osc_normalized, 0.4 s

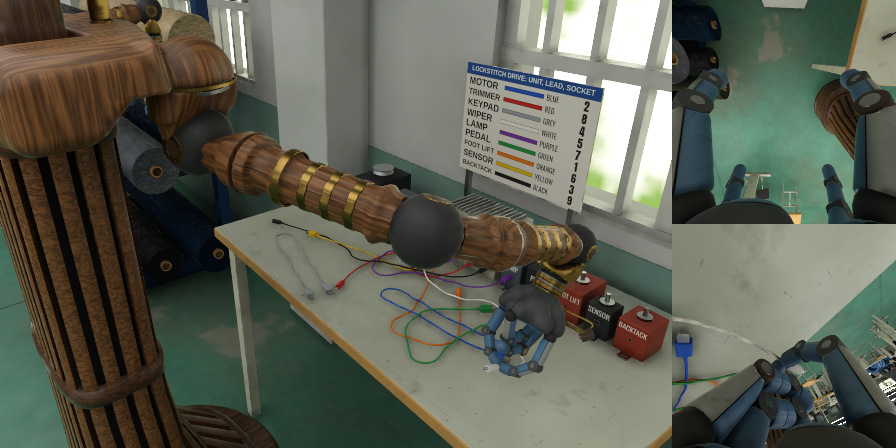R 444 -677 872, -56 10 -82, -81 15 57, 0, tips 0 33 124, 9 -1 163, -1 -29 69, -9 -1 163. L 400 649 1162, 0 0 -100, 67 -74 0, 195, tips 0 110 179, 110 0 179, 0 -110 179, -110 0 179. Base. Camera -351 -1149 1640, 57 69 -45, 77 -64 -2

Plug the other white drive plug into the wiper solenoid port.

[-0.004, -0.004, 0.029, 0.008, 0.013, 0.000, 1.00, 0.000, 0.000, 0.000, 0.000, 0.000, 0.000, 0.000, 0.000, 0.000, 0.000, 0.000, 0.000, -0.002, 0.000, 0.001, 0.000, 0.000, 0.000, -1.00, 0.000, 0.000, 0.000, 0.000, 0.000, 0.000, 0.000, 0.000, 0.000, 0.000, 0.000, 0.000, 0.000, 0.000, 0.000]
